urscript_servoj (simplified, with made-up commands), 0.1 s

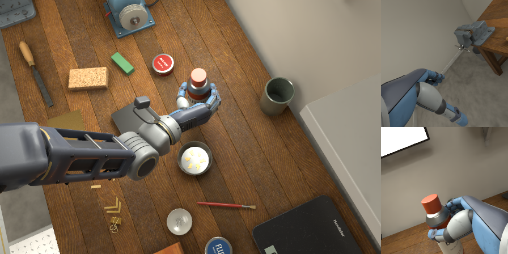R joints 94 46 3 107 150 49 -91, 290 -782 183, 81 -47 -34, -50 -87 0, 46, tips 13 10 105, 17 68 105, 4 68 105, -11 67 102. L joints -83 36 -66 118 52 17 -15, 644 -93 208, 0 0 -100, -100 0 0, 81, tips 13 10 103, 18 -89 104, 3 -89 105, -11 -90 102. Torso joints 538. Camera 16 -666 783, 31 -10 -95, -40 -92 -4
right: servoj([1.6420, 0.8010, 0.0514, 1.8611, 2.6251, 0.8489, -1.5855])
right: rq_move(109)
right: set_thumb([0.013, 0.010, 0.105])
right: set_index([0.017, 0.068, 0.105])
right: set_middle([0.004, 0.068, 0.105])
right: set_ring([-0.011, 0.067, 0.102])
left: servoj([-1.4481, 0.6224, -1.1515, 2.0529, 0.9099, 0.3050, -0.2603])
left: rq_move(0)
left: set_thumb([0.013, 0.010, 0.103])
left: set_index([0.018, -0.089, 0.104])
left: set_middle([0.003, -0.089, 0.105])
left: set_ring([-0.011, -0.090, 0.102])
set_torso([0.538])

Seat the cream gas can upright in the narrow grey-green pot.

right: servoj([1.5900, 0.7546, 0.0305, 1.8054, 2.8083, 0.7301, -1.6236])
right: rq_move(156)
right: set_thumb([0.014, 0.031, 0.101])
right: set_index([0.018, 0.058, 0.104])
right: set_middle([0.004, 0.059, 0.103])
right: set_ring([-0.010, 0.064, 0.101])
left: servoj([-1.4465, 0.6221, -1.1493, 2.0535, 0.9109, 0.3035, -0.2614])
